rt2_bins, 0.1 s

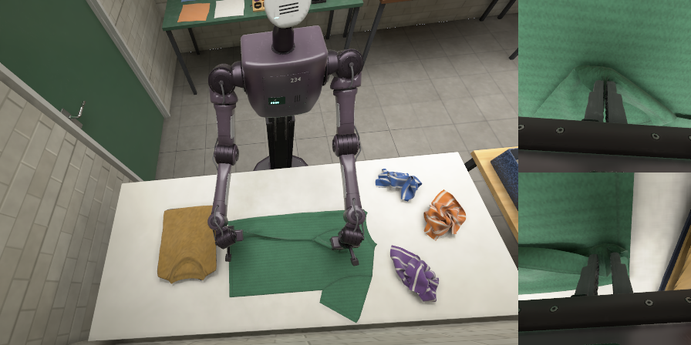R 523 -293 835, -29 0 -96, -1 -100 0, 14. L 629 192 844, 3 0 -100, 0 -100 0, 3. Base. Camera 805 -90 2014, -45 -4 -89, 7 99 -9

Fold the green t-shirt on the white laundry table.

0 128 128 128 128 128 128 222 128 128 128 128 128 128 223 128 128 128
